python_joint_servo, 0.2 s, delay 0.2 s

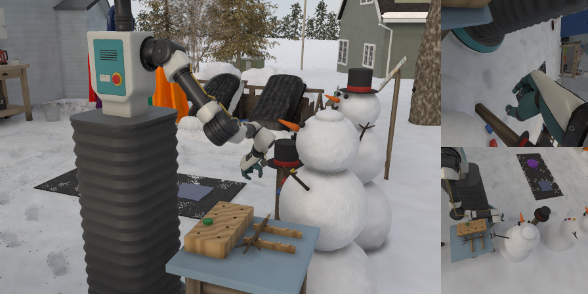R joints -16 45 99 75 -62 -127, 342 -384 816, 58 -7 -81, -30 91 -29, 19, tips 15 23 124, 15 70 125, 6 43 74, -10 40 66, -22 39 60. Torso joints 460. Base. Camera -1209 -1065 1451, 84 46 -28, 48 -88 0
arm.servo_j([-0.280, 0.786, 1.725, 1.300, -1.083, -2.218])
arm.gripper.move(0.019)
arm.move_thumb(0.015, 0.023, 0.124)
arm.move_index(0.015, 0.070, 0.125)
arm.move_middle(0.006, 0.043, 0.074)
arm.move_ring(-0.010, 0.040, 0.066)
arm.move_little(-0.022, 0.039, 0.060)
torso.move(0.460)
base.move(0.000, 0.000, 0.000)

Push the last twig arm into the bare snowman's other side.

arm.servo_j([-0.278, 0.782, 1.730, 1.291, -1.087, -2.212])
arm.gripper.move(0.018)
arm.move_middle(0.006, 0.044, 0.075)
arm.move_ring(-0.010, 0.040, 0.065)
arm.move_little(-0.021, 0.038, 0.059)
base.move(-0.064, -0.034, -0.134)
